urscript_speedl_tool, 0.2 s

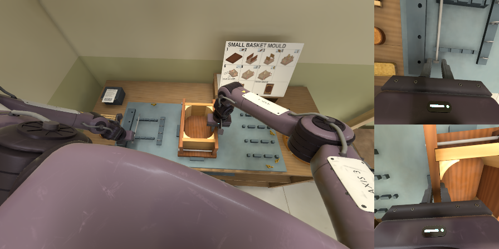R 152 682 352, 0 100 0, -100 0 5, 18. L -326 741 321, 1 97 23, 100 0 -5, 24. Base. Head 25 60. Camera 823, 0 87 49, 100 0 0

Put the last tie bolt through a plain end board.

speedl(in_tool([0.000, 0.000, 0.000, 0.00, 0.00, 0.00]), a=5) # right
rq_move(255) # right
speedl(in_tool([0.006, 0.002, 0.001, 0.00, 0.00, 0.00]), a=5) # left
rq_move(199) # left
set_base([0.000, 0.000, 0.00])
set_head([0.00, 0.00])
